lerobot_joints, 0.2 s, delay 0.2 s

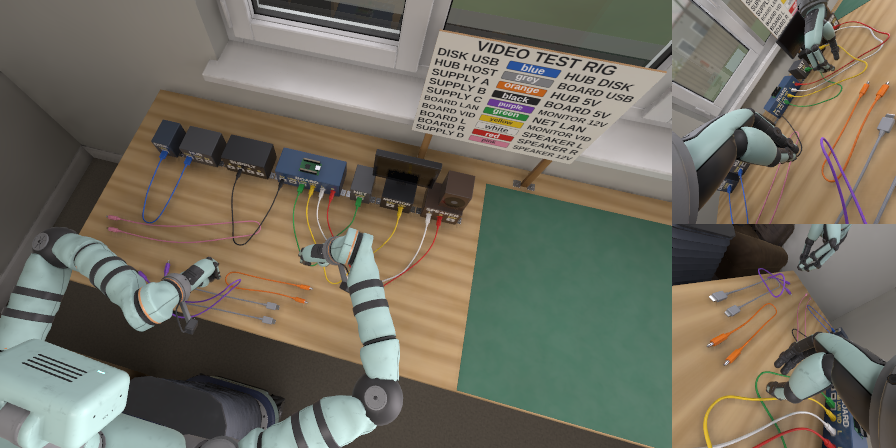R joints 100 79 -76 84 -71 82 85, 598 -263 849, 6 0 -100, -1 100 0, 20, tips 13 23 104, 20 56 105, 6 56 106. L joints 109 35 -61 121 97 -127 128, 492 -48 905, 16 0 -99, -95 28 -15, 0, tips 12 -36 105, 20 -39 104, 5 -38 105. Torso joints 90. Base. Camera 344 -395 1792, 36 11 -93, 26 -97 -1
{"right_j1.pos": 99.9, "right_j2.pos": 79.4, "right_j3.pos": -75.8, "right_j4.pos": 84.2, "right_j5.pos": -71.2, "right_j6.pos": 82.2, "right_j7.pos": 85.1, "right_grip.pos": 25, "right_thumb_x.pos": 12.7, "right_thumb_y.pos": 23.4, "right_thumb_z.pos": 104.4, "right_index_x.pos": 19.9, "right_index_y.pos": 56.1, "right_index_z.pos": 105.4, "right_middle_x.pos": 5.6, "right_middle_y.pos": 55.7, "right_middle_z.pos": 105.6, "left_j1.pos": 108.6, "left_j2.pos": 34.9, "left_j3.pos": -60.6, "left_j4.pos": 120.7, "left_j5.pos": 97.0, "left_j6.pos": -127.2, "left_j7.pos": 128.4, "left_grip.pos": 0, "left_thumb_x.pos": 11.7, "left_thumb_y.pos": -35.9, "left_thumb_z.pos": 104.7, "left_index_x.pos": 19.6, "left_index_y.pos": -38.6, "left_index_z.pos": 104.3, "left_middle_x.pos": 4.9, "left_middle_y.pos": -37.7, "left_middle_z.pos": 104.9, "t1.pos": 89.6, "forward.pos": 0.0, "left.pos": 0.0, "turn_left.pos": 0.0}

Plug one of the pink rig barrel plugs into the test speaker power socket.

{"right_j1.pos": 100.1, "right_j2.pos": 79.5, "right_j3.pos": -75.7, "right_j4.pos": 84.2, "right_j5.pos": -71.2, "right_j6.pos": 82.3, "right_j7.pos": 85.2, "right_grip.pos": 25, "right_thumb_x.pos": 12.6, "right_thumb_y.pos": 22.7, "right_thumb_z.pos": 104.3, "right_index_x.pos": 19.8, "right_index_y.pos": 56.3, "right_index_z.pos": 105.3, "right_middle_x.pos": 5.6, "right_middle_y.pos": 56.4, "right_middle_z.pos": 105.4, "left_j1.pos": 103.7, "left_j2.pos": 28.6, "left_j3.pos": -63.1, "left_j4.pos": 116.1, "left_j5.pos": 90.9, "left_j6.pos": -125.4, "left_j7.pos": 127.6, "left_grip.pos": 0, "left_thumb_x.pos": 13.9, "left_thumb_y.pos": -46.5, "left_thumb_z.pos": 101.1, "left_index_x.pos": 18.6, "left_index_y.pos": -36.2, "left_index_z.pos": 103.6, "left_middle_x.pos": 4.9, "left_middle_y.pos": -33.9, "left_middle_z.pos": 102.9, "t1.pos": 88.9, "forward.pos": 0.0, "left.pos": 0.0, "turn_left.pos": 0.0}
